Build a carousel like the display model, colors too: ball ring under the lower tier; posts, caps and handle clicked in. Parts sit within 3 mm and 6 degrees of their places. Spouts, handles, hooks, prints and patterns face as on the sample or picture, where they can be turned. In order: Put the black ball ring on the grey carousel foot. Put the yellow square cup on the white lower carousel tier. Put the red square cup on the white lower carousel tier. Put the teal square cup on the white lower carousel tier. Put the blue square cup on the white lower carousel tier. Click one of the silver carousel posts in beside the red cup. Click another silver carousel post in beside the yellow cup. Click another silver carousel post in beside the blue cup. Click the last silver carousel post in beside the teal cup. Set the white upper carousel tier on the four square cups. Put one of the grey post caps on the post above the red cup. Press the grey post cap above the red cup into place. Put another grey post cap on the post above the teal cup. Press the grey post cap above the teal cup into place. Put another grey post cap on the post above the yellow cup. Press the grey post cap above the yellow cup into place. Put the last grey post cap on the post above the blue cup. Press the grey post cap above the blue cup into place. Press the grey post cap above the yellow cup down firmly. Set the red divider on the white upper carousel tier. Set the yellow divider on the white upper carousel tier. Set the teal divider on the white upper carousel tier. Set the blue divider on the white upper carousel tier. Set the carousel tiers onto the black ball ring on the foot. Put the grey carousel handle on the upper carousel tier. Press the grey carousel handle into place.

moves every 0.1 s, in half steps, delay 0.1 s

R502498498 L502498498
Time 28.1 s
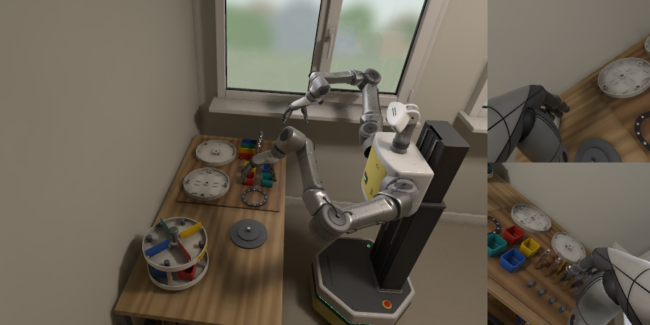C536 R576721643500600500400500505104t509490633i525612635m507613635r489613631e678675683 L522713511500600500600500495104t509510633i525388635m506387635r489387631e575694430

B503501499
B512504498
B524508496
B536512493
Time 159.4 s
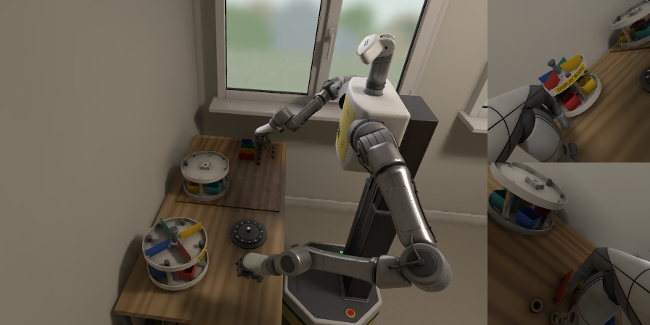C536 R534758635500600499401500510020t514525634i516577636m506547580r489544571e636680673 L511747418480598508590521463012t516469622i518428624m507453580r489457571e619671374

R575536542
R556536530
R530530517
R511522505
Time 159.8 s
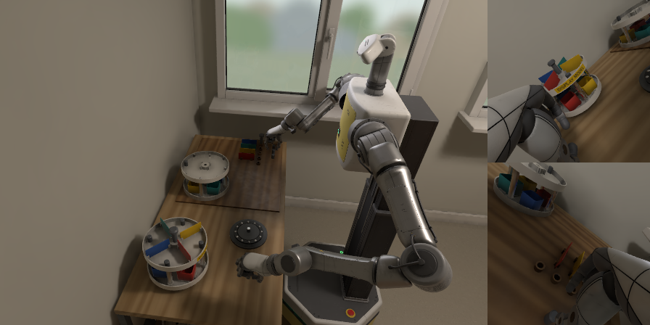C536 R549765642500600499401500510020t514525634i516577636m506547580r489544571e648678672 L511747418480598508590521463012t516469622i518428624m507453580r489457571e618671374

R500512500
R500502500
hold
hold
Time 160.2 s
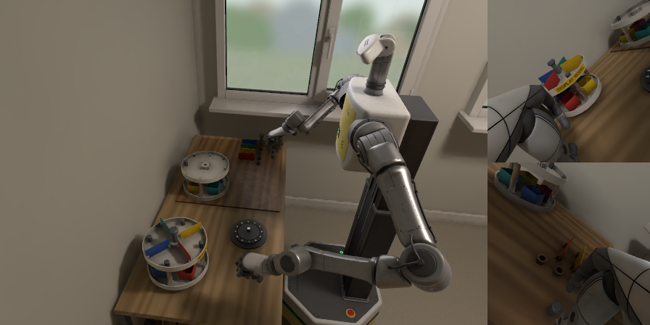C536 R549767643500600499401500510020t514525634i516577636m506547580r489544571e648680671 L510747418481598508590521463012t516469622i518428624m507453580r489457571e618671374

R502508500500502500500t500503500i500496500
R502518500t501504500i500494500
R502528500t501504500i500494500
R502530500t501505500i500494500
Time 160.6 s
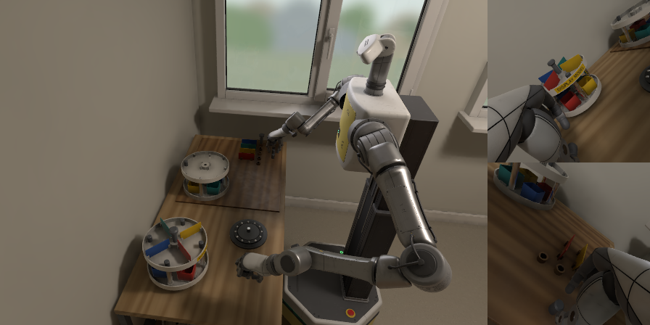C536 R549771643500600499401500511015t515529634i516572636m506547580r489544571e648683670 L511747418480598508590521463012t516469622i518428624m507453580r489457571e618671374

R502524500t501504500i500494500
R502516500t500504500i500494500
Rt501504500i501493500
R502502500t501504500i501493500
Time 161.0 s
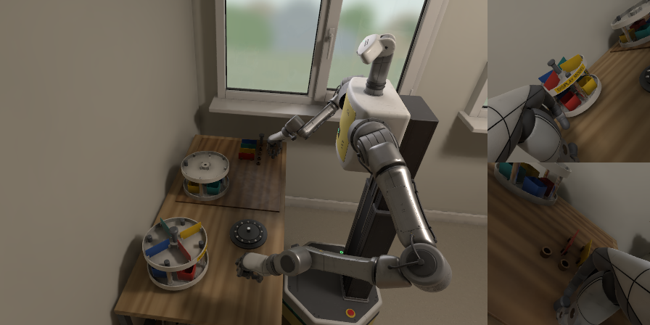C536 R549775642500600499401500511007t516533634i517566636m506547580r489544571e648686668 L511747418480598508590521463012t516469622i518428624m507453580r489457571e619671374

Rt500502499i500496499
Rt501506498i501493497m500500499r500500499
Rt501511497i502489496m500500496r500500497
Rt501513496i502489496
R502496500t501513497r500500497e496492504
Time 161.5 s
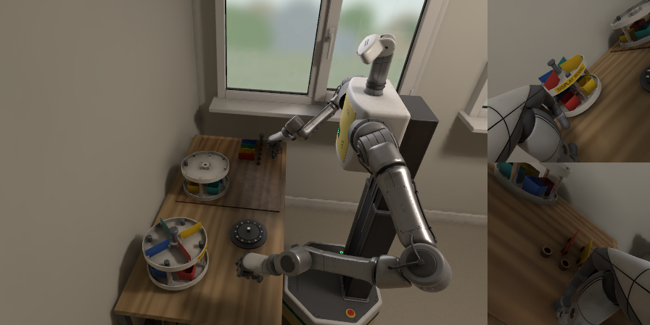C536 R549775642500600499401500511006t516533634i517564636m506547578r489544569e648686668 L511747418480598508590521463012t516469622i518428624m507453580r489457571e618671374

R502480500t501512497m500500497r500500497
R500462496t501512497m500500497r500500497
R484452482t501512497m500500497r500501497
R466450464t501512497m500500497r500501497
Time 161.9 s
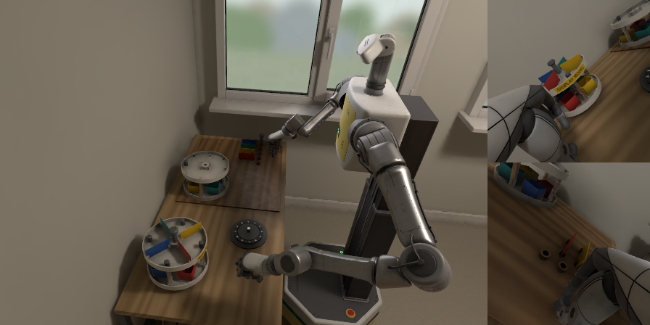C536 R548770642500600500401500511006t516534634i517564636m507547574r489544565e646682671 L511747418480598508590521463012t516469622i518428624m507453580r489457571e618671374

R447454446
R438460435t501512497m500500497r500501497
R436464431
R436464431t501512496m500500497r500501498
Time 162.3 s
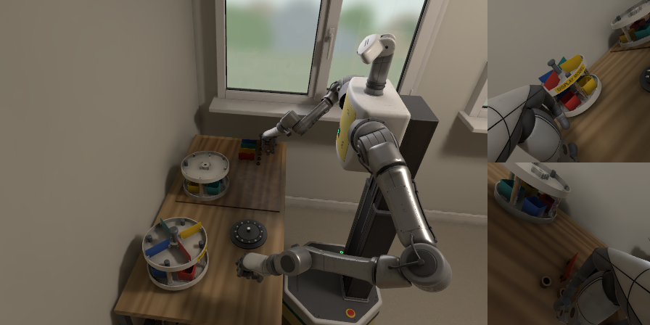C536 R536761630500600500401500511006t516534634i517564636m507547571r489545562e633688670 L510747418481598507590521463012t516469622i518428624m507453580r489457571e618671374

R436464431e416540484
R434464431t501511497m500501498r500501499
R434464431
R436464431
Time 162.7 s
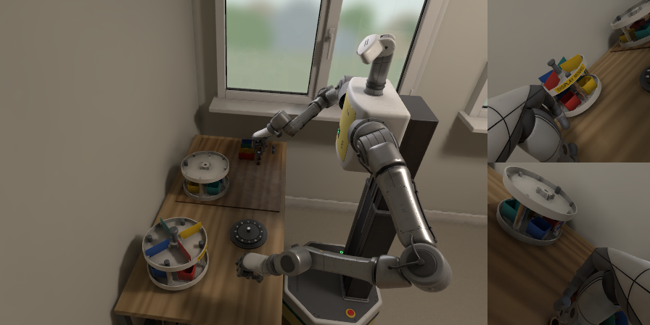C536 R522753615500600500401500511006t516534634i517564636m507548568r489546560e615697666 L511747418480598507590521463012t516469622i518428624m507453580r489457571e619671374

R436462431
R436464431
R436464433
R436464433e404512453
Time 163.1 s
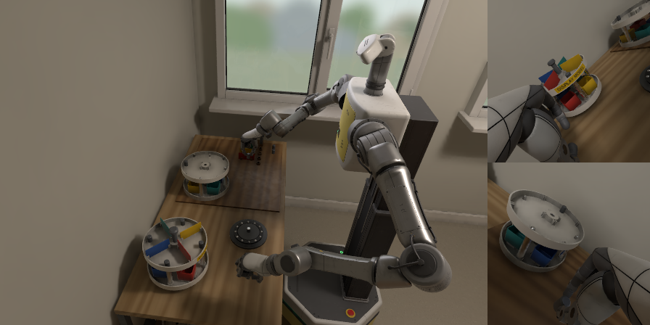C536 R507746600500600500401500511006t516534634i517564636m507548568r489546560e596704657 L511747418480598507590521463012t516469622i518428624m507453580r489457571e619671374

R436464433
R434464433
R434470431
R436476431
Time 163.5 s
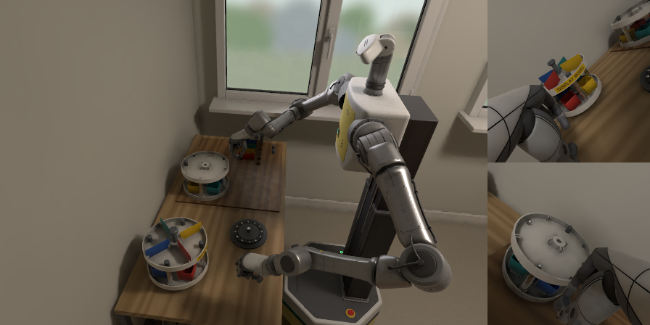C536 R493739585500600500401500511006t516534634i517564636m507548568r489546560e576705645 L510747418481598507590521463012t516469622i518428624m507453580r489457571e619671374

R447490442
R459502456
R479510478
R495512495500498502500
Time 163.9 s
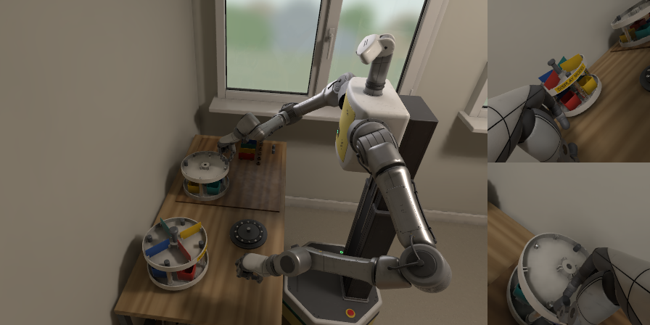C536 R482738574501600500401501511006t516534634i517564636m507548568r489546560e566706635 L510747418481598508590521463012t516469622i518428624m507453580r489457571e619671374

R502510504
hold
hold
hold
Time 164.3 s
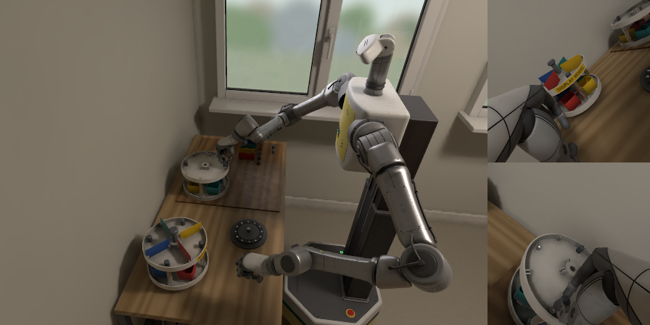C536 R481739574500600500401500510006t516534634i517564636m507548568r489546560e566706635 L511747418480598508590521463012t516469622i518428624m507453580r489457571e619671374

R504504502498502502500
R504508502
R502512502
R502512502e500500502
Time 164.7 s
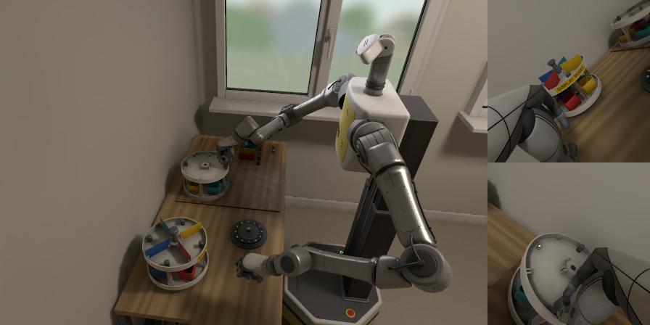C536 R482741574499600499401499511006t516534634i517564636m507548568r489546560e568707635 L511747418480598508590521463012t516469622i518428624m507453580r489457571e619671374

R502512502
R500508502
hold
hold
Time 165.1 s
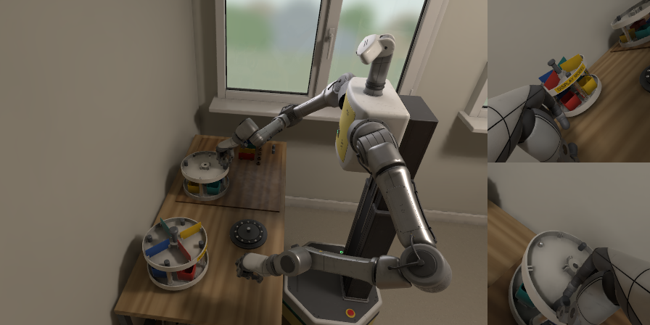C536 R481743574499600499401499511006t516534634i517564636m507548568r489546560e568708635 L511747418480598508590521463012t516469622i518428624m507453580r489457571e619671374

R502500502
hold
Rt501509498i501491498
Rt500503499i500497499
R502498502t500499500i500500499
Ri500500499
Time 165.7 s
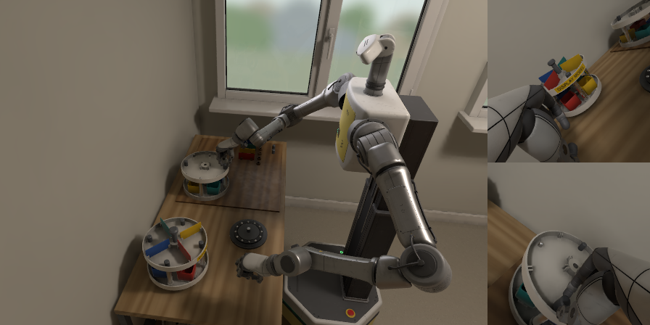C536 R481743574499600499401499511007t516534634i517565636m507548568r489546560e568708635 L511747418480598508590521463012t516469622i518428624m507453580r489457571e619671374

Rt500499500i500501500
Rt500499500
R502496502t500497500i500503500
R502484502i500503500
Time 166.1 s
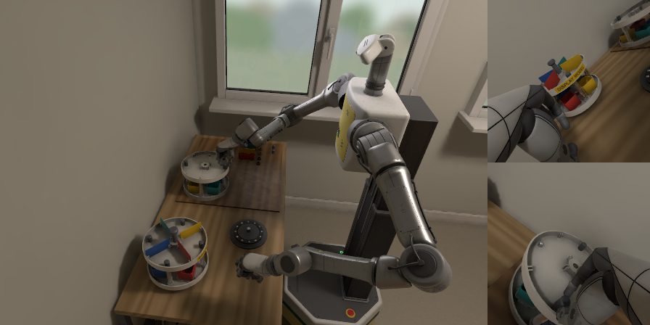C536 R481743574499600499401499511009t515532634i517566636m507548568r489546560e568708635 L511747418480598508590521463012t516469622i518428624m507453580r489457571e619671374

R506472501i500504500m500500502r500499502
R522482499t500501500m500499505r500499505
R536498498t500501500i499501500m500499504r500499506
R528504499m500499507r500499506
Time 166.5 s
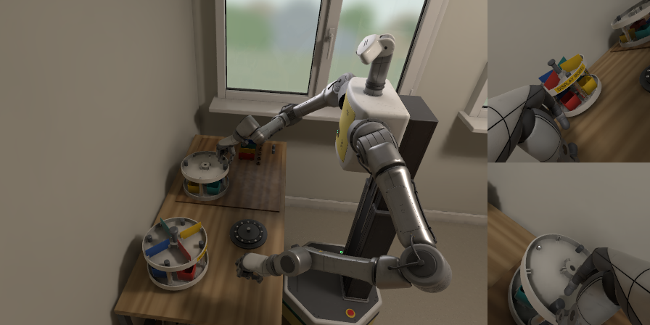C536 R484740573499600499401499511013t515530634i517571636m507548571r489545563e569708637 L510747418481598508590521463012t516469622i518428624m507453580r489457571e619671374

Rm500500505r500499505
Rm500501505r500498505
Rm500500502r500499503
R502500502m500500502
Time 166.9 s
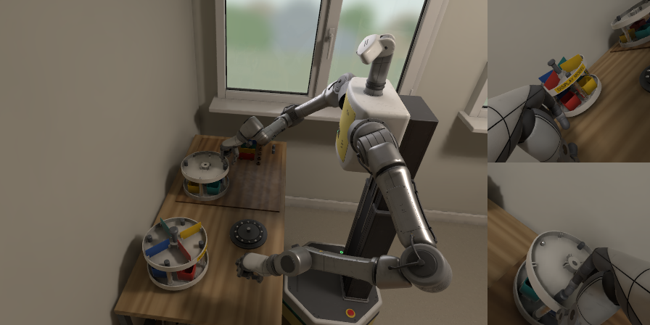C536 R486740573499600499401499511013t515530634i516571636m507547577r489544570e570708637 L510747418480598508590521463012t516469622i518428624m507453580r489457571e619671374

R504510502m500500502
R504520504502500500500m500500502
R505530505m500500502
R503538508
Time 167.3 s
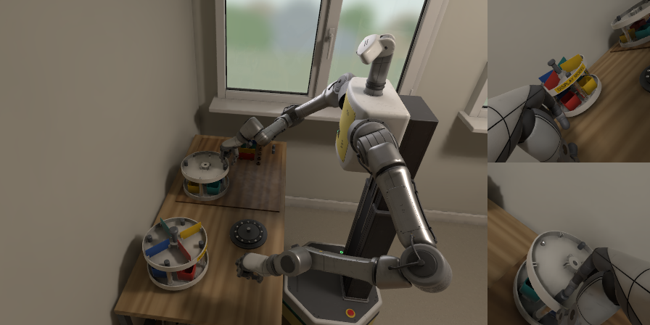C536 R486741573498600500401498511012t515530634i516570635m507547579r489543571e570709636 L511747418480598508590521463012t516469622i518428624m507453580r489457571e619671374

R505546507
R507550507i500503501
R509554507
R509556507i499505502e508506499
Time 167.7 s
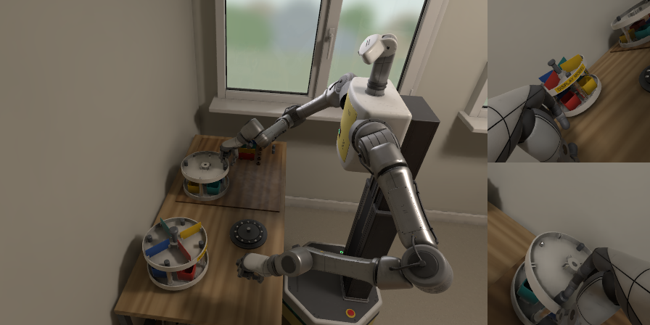C536 R485742573495600500401495511010t515530634i517567633m507547580r489543571e571710636 L511747418480598508590521463012t516469622i518428624m507453580r489457571e618671374

R509556507i499506503
Ri499507504
Ri499509505
Ri498510505
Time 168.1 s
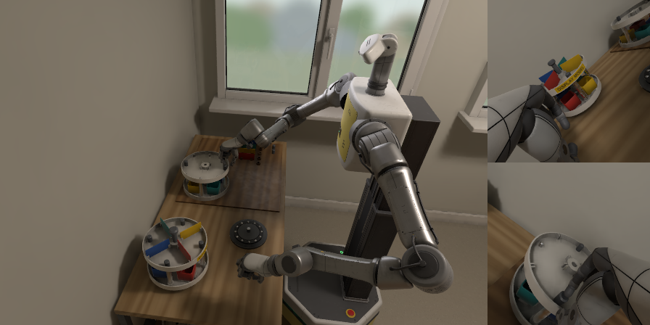C536 R485742573494600500401494511010t515530634i517566633m507547580r489543571e571709637 L511747418480598508590521463012t516469622i518428624m507453580r489457571e619671374

R511552507t499497500i498515505
R511530507t499495500i498519504
R509506507i498521503
R503496508i498520502
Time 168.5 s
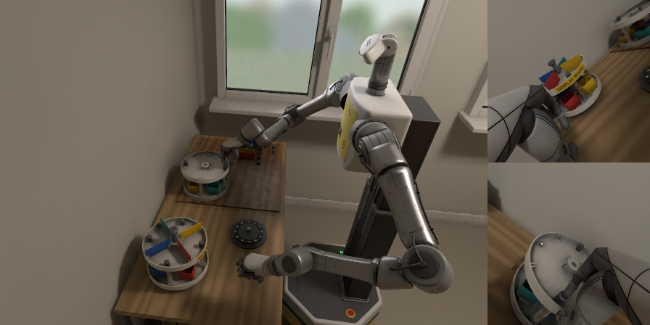C536 R486741573496600500401496511015t515527634i517570636m507547580r489543571e571709637 L511747418480598508590521463012t516469622i518428624m507453580r489457571e619672374

R503488510i498518501
R521480526500502496500i500497499
R544482547500504498500i501490498
R558498568500506500500i501489498e559492554
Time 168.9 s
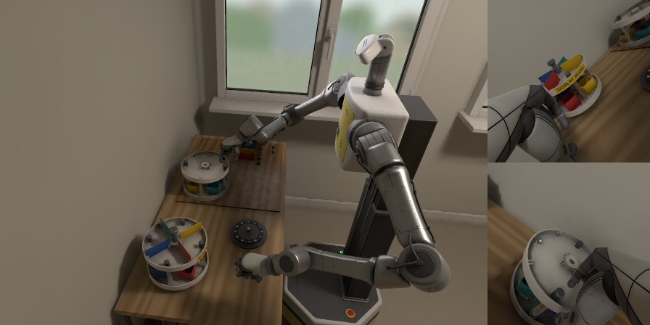C536 R489739578499600500401500512024t514525634i515585637m507547580r489543571e574707642 L510747418481598508590521463012t516469622i518428624m507453580r489457571e619671374

R564514581500508500500e573490560
R564526585500508498500e583490559
R564528583500508498500e587488554
R566526583500508500500e589482552
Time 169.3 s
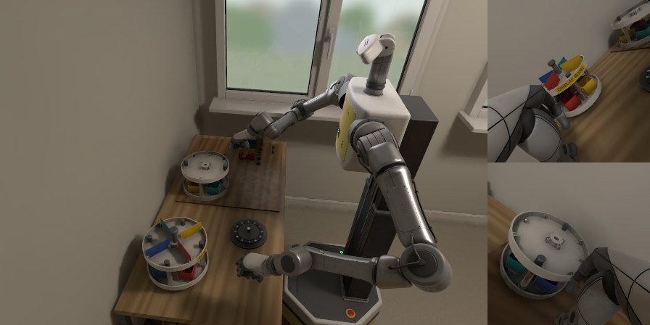C536 R502742594500600500402500518020t514525634i516577635m507547580r489543571e592705654 L511747418480598508590521463012t516469622i518428624m507453580r489457571e619671374

R566526583502508500500
R566526583502508500500
R566526583500508500500
R566528583500506500500
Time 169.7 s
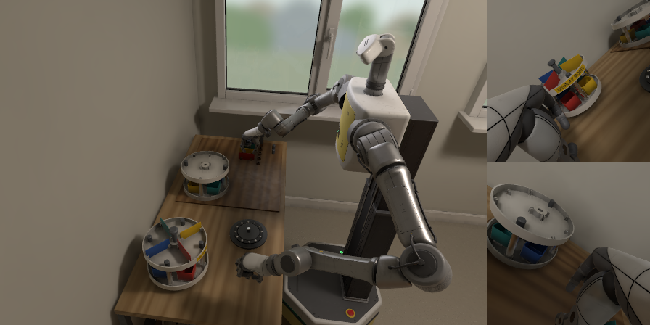C536 R516748612499600500403499523020t514525634i516577635m507547580r489543571e612699664 L511747418480598508590521463012t516469622i518428624m507453580r489457571e619671374

R566528583500506498500e585452534
R564526583500508500500e580450529
R564526583502508500500e579450523
R566528581502508500500e577450517
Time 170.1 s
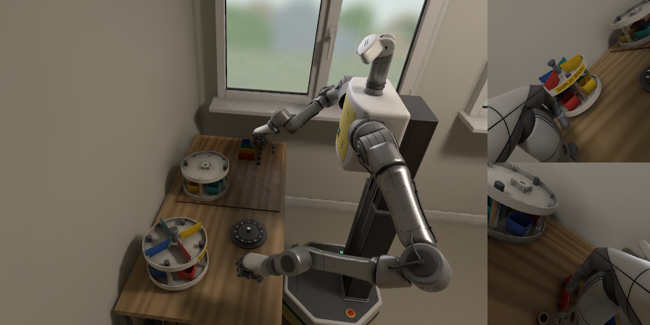C536 R530754629500600500404500528020t514525634i516577635m507547580r489543571e631689670 L511747418480598508590521463012t516469622i518428624m507453580r489457571e619671374

R566526581500508500500
R566528583500508500500
R564528579502508500500
R554532564
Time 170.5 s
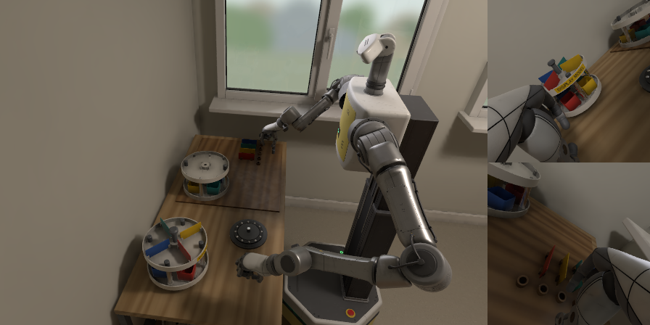C536 R544760647500600500406500534020t514525634i516577635m507547580r489543571e646679672 L511747418480598508590521463012t516469622i518428624m507453580r489457571e619671374

R538536548500504500500
R521532526500504500500
R507520507
R502510500
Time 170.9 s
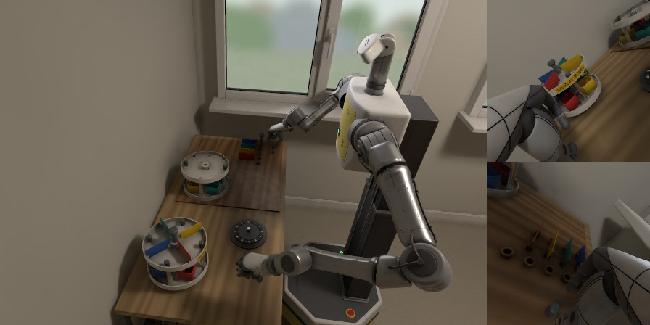C536 R551766655500600500407500536020t514525634i516577635m507547580r489543571e651678671 L511747418480598508590521463012t516469622i518428624m507453580r489457571e619671374

hold
hold
hold
R500508498t501503500i500497500
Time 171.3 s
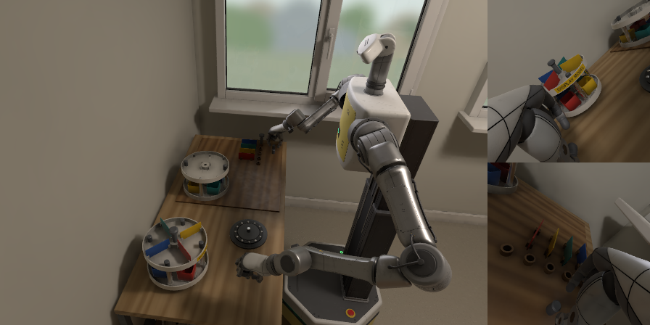C536 R551767655500600501407500536020t514525634i516577635m507547580r489543571e651680670 L511747418480598508590521463012t516469622i518428624m507453580r489457571e618671374

R500518498498500500500t501504500i500496500
R500528500t501504500i500496500
R502530500t501504500i500496500
R502524500t501504500i500496500
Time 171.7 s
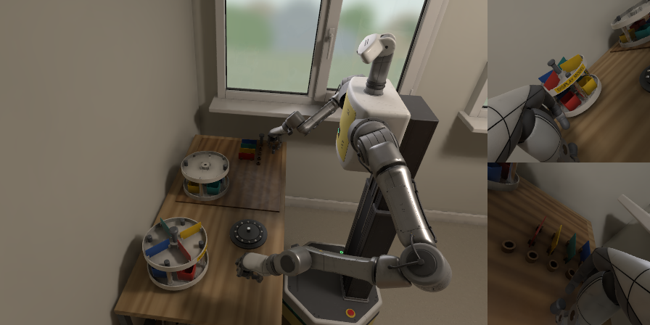C536 R550773655500600500407501536014t515530634i517573635m507547580r489543571e651684668 L511747418480598508590521463012t516469622i518428624m507453580r489457571e618671374

R500514498t501504500i500496500e496510496
R500506500t501504500i500496500
R502502500t501504500i500496500
Rt501504500i500495500
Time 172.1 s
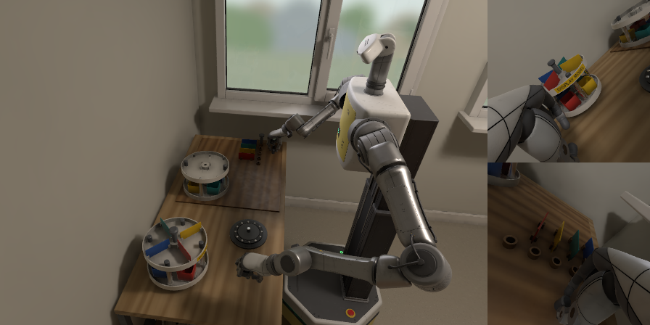C536 R550775655500600500407500536007t516534634i517568635m507547580r489543571e650686668 L511747418481598508590521463012t516469622i518428624m507453580r489457571e619671374

Rt500504500i500495500
Rt500502499i500497499
Rt500507498i501493498m500500498r500500498
R502496502t501511496i502489496m500500496r500500497
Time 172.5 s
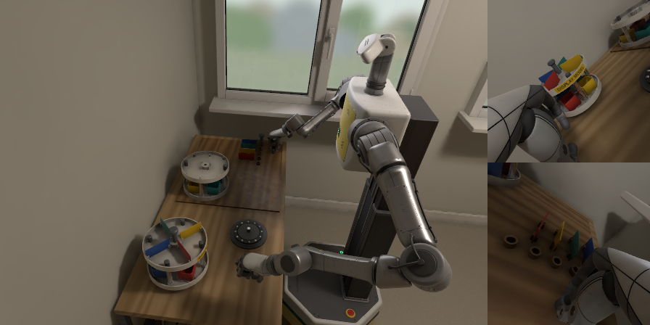C536 R550775655500600500407500536005t516535634i517566635m507547580r489544571e650686668 L511747418480598508590521463012t516469622i518428624m507453580r489457571e618671374

R502480500t501511497i502490497r500500497
R498462496t501512497i502489497m500500497r500500497
R481452478500498500500t501512497m500500497r500500497
R461452456500496500500t501512497m500500497r500500497
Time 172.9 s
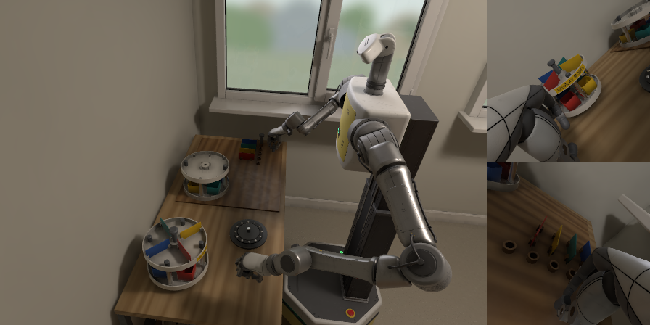C536 R549768653500600500407500536004t516536634i517566636m507547575r489544566e649682670 L511747418480598507590521463012t516469622i518428624m507453580r489457571e618671374

R442456436500494500500t501511496m500500497r500501497
R433460427500494500500t501511497m500500497r500501497
R429462424500494500500t501511497m500500497r500501497e421536497
R431462423500494500500t501511497m500500497r500501497e416538492
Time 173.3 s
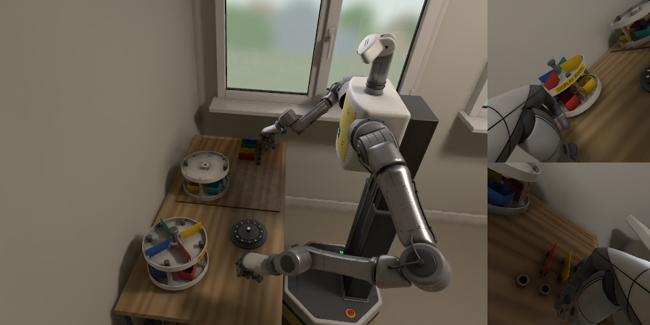C536 R537761640500600500405500533004t516536634i517566636m507547572r489545563e640686670 L510747418481598507590521463012t516469622i518428624m507453580r489457571e619671374

R430462422500494500500t501511497m500500497e414540486
R430462422500494500500t501511497m500501497r500501499e411540480
R429462424498494500500t501511497r500501499
R431462423498494500500
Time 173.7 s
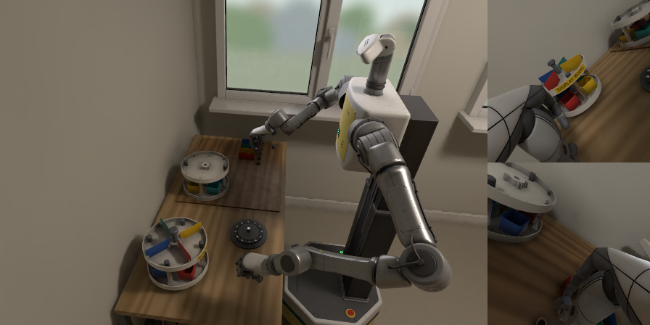C536 R519752622500600500404500528005t516536634i517566636m507548568r489546561e616696666 L511747418480598507590521463012t516469622i518428624m507453580r489457571e619671374

R431464423500494500500
R431462423500494502500
R431462423500494502500
R431462423500494500500e400512453
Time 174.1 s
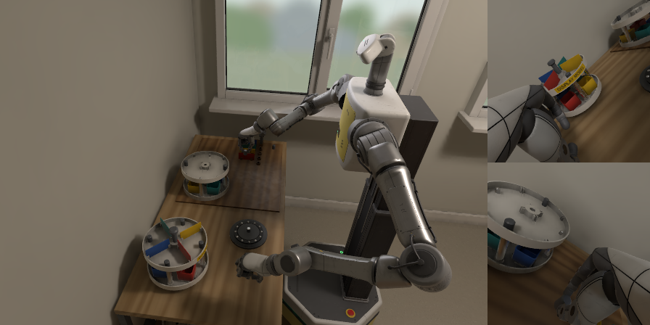C536 R504745605500600500403500524005t516536634i517566636m507548568r489546560e596703657 L510747418480598507590521463012t516469622i518428624m507453580r489457571e619671374

R431462423498494500500e400504451
R431464423498494500500e403502447
R431468423500494500500e406500438
R429474424500494502500e412498434
